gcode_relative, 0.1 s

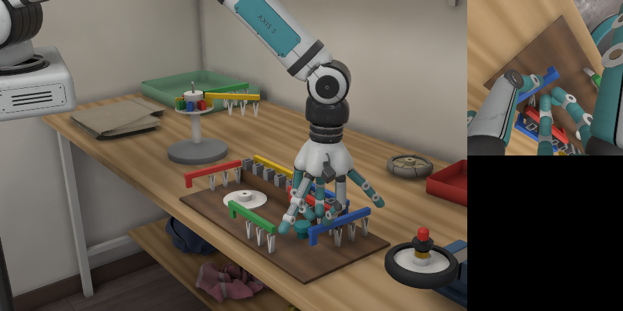R 552 -388 868, -7 -1 -100, -20 98 0, 20, tips 0 -18 146, 113 -37 129, 10 14 147, -10 15 146, -112 -37 129. Base. Camera 73 -1281 1387, 31 88 -36, 94 -35 -5

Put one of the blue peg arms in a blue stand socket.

G91 G1 X0.0 Y0.3 Z-4.2 A0.0 B0.0 C0.0 S19.6
